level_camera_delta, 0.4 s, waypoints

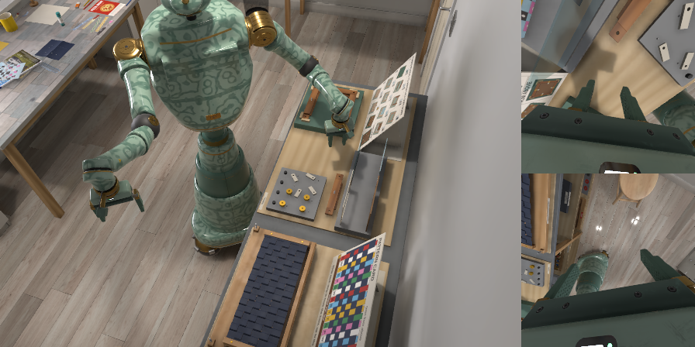R -493 1108 735, 1 100 1, -96 1 -26, 110. L 240 1371 1223, -1 100 0, -99 -1 -13, 47. Base. Camera 1510, -5 79 62, 100 6 0

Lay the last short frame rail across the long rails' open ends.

R500500500500500500500 L482498338499549500500 B500500500
